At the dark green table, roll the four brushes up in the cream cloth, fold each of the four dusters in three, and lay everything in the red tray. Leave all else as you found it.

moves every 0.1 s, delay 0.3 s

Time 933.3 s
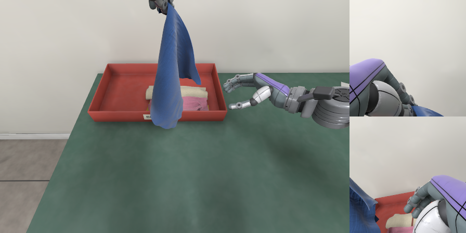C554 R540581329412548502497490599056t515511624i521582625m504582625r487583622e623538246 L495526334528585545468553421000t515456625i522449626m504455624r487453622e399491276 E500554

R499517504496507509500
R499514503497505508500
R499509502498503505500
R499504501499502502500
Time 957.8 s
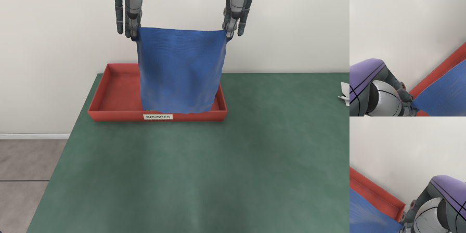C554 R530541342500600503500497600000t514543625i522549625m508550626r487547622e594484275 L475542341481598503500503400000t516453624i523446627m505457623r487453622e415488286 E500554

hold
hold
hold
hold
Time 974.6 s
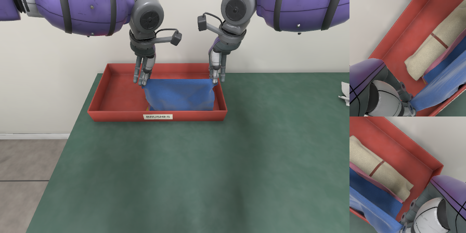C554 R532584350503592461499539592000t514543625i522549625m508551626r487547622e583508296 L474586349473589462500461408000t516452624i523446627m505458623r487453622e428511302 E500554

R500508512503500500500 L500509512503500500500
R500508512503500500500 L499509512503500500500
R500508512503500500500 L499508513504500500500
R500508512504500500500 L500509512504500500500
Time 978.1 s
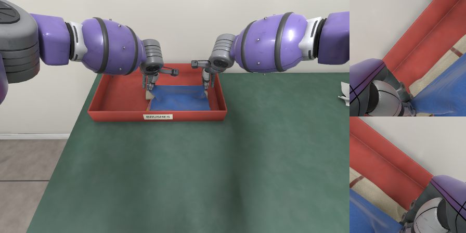C554 R532610370503600491500509600000t514543625i521548625m508551626r487547622e577525301 L474612370476597491501491400000t516453624i523446627m505458623r487453622e435528306 E500554

R501508490501500500500 L500506491
R501507490 L500506491501500500500
R500507490 L499507491
R500508491 L500507492500500499500
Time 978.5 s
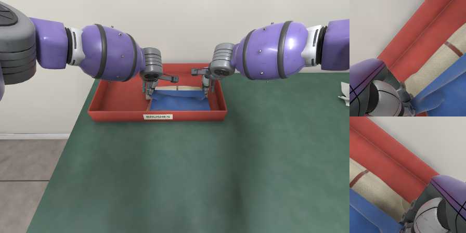C554 R532613366503600492500508600000t514543625i521548625m508551626r487547622e579527300 L474615366476597492501492400000t516453624i523446627m505458623r487453622e433528305 E500554

R500508491 L500506492
R500508491 L500506492
R500507490 L500506492500499499500
R500508490499500500500 L500507492
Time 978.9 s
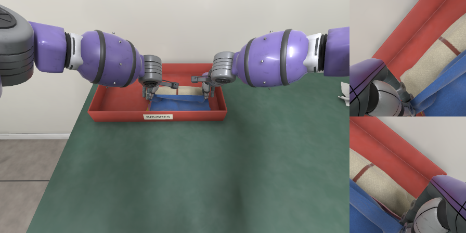C554 R532617361503600493500507600000t513543625i521548625m508551626r487547622e581529299 L474618362477597493501493400000t516453624i523446627m505458623r487453622e432529305 E500554

R500507491 L499506492499500499500
R500508491 L499506492499500499500
R500507492 L500505493
R500506492e500500500 L500505494500500499500
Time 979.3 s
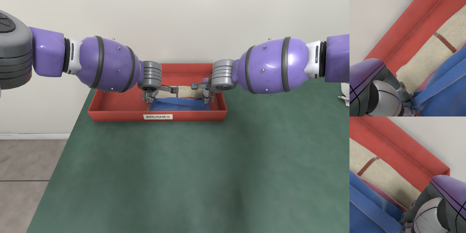C554 R532620357503600492500508600000t513543625i521548625m508551626r487547622e582530299 L474621359478597492501492400000t516453624i523446627m505458623r487453622e430531304 E500554

R501504494499500500500e500499500 L500504495
R500503496 L500503497
hold
L500500500
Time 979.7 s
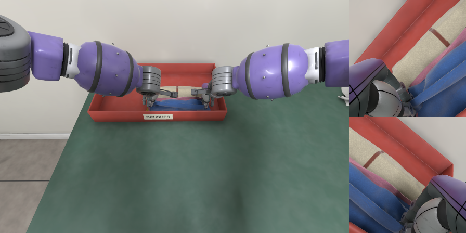C554 R531622354503600492500508600000t513543625i521548625m508551626r487547622e583531298 L474623356479597492501492400000t516453624i523446627m505458623r487453622e429531304 E500554

hold
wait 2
R500499499501500500500 L499499499500500499500
R500498498502500500500 L499497497501500498500
R500497498503500500500 L499495496503500498500
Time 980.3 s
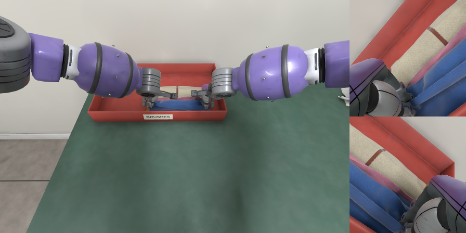C554 R532623354503600491500509600000t513543625i521548625m508551626r487547622e583531298 L474623356479597492501492400000t516453624i523446627m505458623r487453622e429532304 E500554

R501495498504500500500 L500494496504500498500
R501494497504500500500 L500494496503500497500
R500494498503500500500 L499493497503500497500e492494498
R500494498503500500500 L499493497503500497500
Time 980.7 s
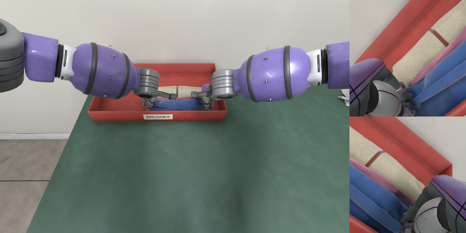C554 R532622353504600495499505600000t513543625i521548625m508551626r487547622e585531298 L474622354481598495501495400000t516453624i523446627m505458623r487453622e426531303 E500554

R500495499 L499495497502500497500
R500496499502500500500 L499495499502500498500
R500498500
R501499500 L500499500
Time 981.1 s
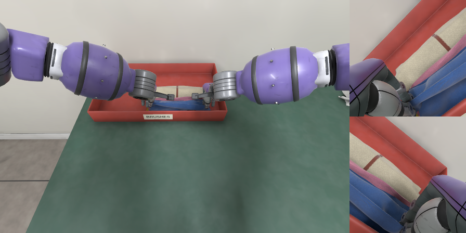C554 R532619352504600499499501600000t513543625i521548625m508551626r487547622e586530297 L474619353486599499500499400000t516453624i523446627m505458623r487453622e423529302 E500554

hold
hold
hold
R500499500t506535481i497480490m497489494r500501500 Lt504468482i495526488m500505497r500499500
Rt504518491i499494496m496497496r500507500 L500499500t501486492i497513494m499495499r500493500
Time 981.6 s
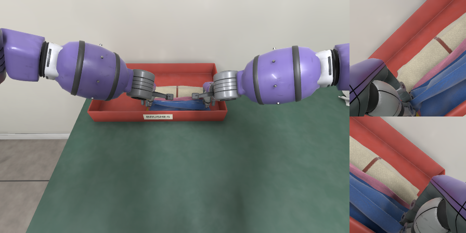C554 R532618352504600500500500600000t513543625i521548625m508551626r487547622e587530296 L474618353486599500500500400000t516453624i523446627m505458623r487453622e422529302 E500554

R500499500t502496498i500508500m496507499r500513500 Lt499508499i499498498m499489500r500488500
R500499501t502488500i501514501m498510500r500510500 L500498501t498516500i499492499m499484502
R500498502500500501500t503486501i499515501m499511501r500509500 L500498501t499519501i498492498m499483503r500491500
R500497502t502490501m499506500 L500498502t498517501i498494499m499483503
R500498502t500497500i499502500 L500498502t499505501i499498500m500494502
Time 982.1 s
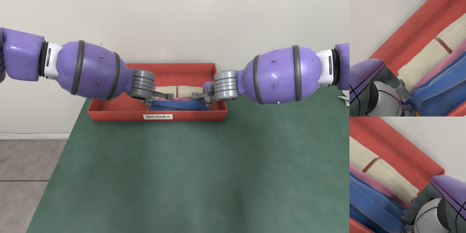C554 R532618352504600500500500600002t514539623i522555625m504557625r487558622e587530296 L474618353486599500500500400000t517458623i522442626m504449622r487442622e422528302 E500554

R500498502t500501500 L500497503t500499501m500499501
R500497502m500499500
R500497502 L500498501t500497500i500501500
R500497501 L500497501500500499500m500501500
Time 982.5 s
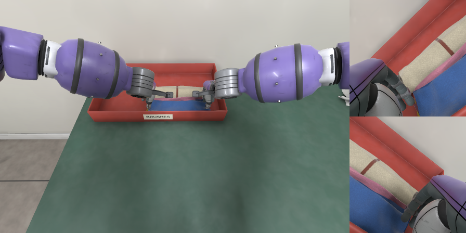C554 R532617353503600500500500600018t515530624i521563626m503563625r487563622e587530296 L474617354486599500500500400021t515472624i521437625m504435626r487437622e422528302 E500554

R500495500e498493501 L500495500500500498500
R500492499497500500500e498489501 L499492500497500498500
R500488499494500500500 L499487499494500498500
R500483500491500499500 L499482499491499497500
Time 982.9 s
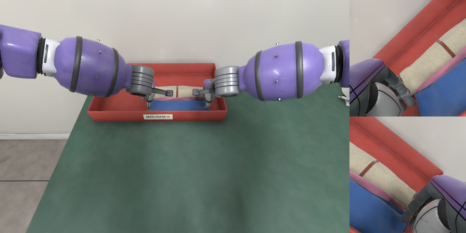C554 R532615354503600500500500600016t515531624i521563625m504562625r487563622e587528296 L474615354488599500500500400016t515469625i521438625m504438626r487437622e422527302 E500554

R500478500489500499500 L500478500489499495500
R500475502487500500500 L499475503487499495500e498483498
R500474505486500500500 L498475505486499495500e501484499
R500477507485500500500 L500478506486499495500
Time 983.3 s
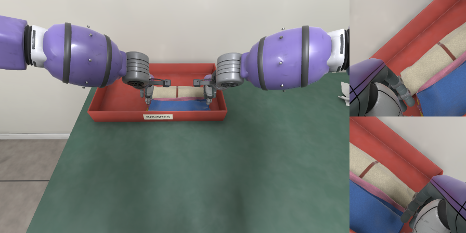C554 R532610353504600491500509600016t515531624i521563625m504562625r487563622e586524297 L474610354491599490501490400016t515468625i521438625m504438626r487437622e420524301 E500554

R500482506486500500500 L500482506487499495500
R499491503491500500500 L500491504491500497500
hold
L500500499
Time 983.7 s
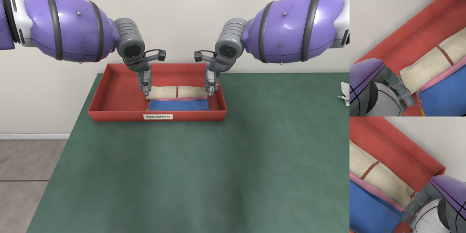C554 R532599355503595469500531595016t515531624i521563625m504562625r487563622e582517298 L474599355500595469501469405016t515468625i521438625m504438626r487437622e420518300 E500554

hold
hold
hold
hold
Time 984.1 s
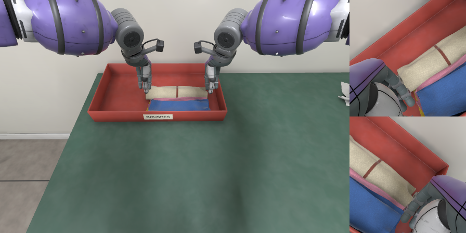C554 R532598355503594466500534594016t515531624i521563625m504562625r487563622e581517299 L474598355500594466500466406016t515468625i521438625m504438626r487437622e421519301 E500554

B500497500
B500494500
B500491500
B500488500
B500485500
B500482500
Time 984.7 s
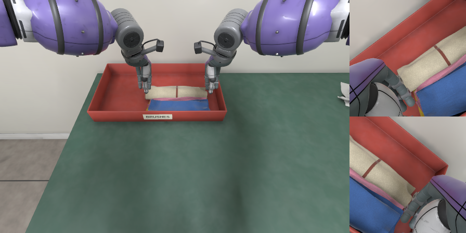C554 R532598355504594466500534594016t515531624i521563625m504562625r487563622e582517299 L474598356501594466500466406016t515468625i521438625m504438626r487437622e421519301 E500554

B499479500
B499476500
B500474500
B500471500
